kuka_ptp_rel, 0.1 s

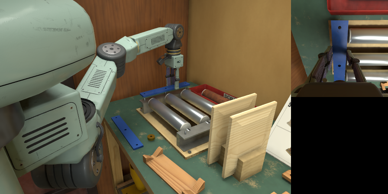R joints -41 108 101 46 69 94 -163, 868 211 102, 1 0 -100, -35 -94 0, 39. Torso joints 611. Base. Camera 104 -343 477, 65 64 -42, 68 -73 -6

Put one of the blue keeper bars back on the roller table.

PTP_REL {A1 0.27, A2 -0.06, A3 0.10, A4 -0.48, A5 -0.02, A6 0.25, A7 -0.05}
GRIP(29.9)
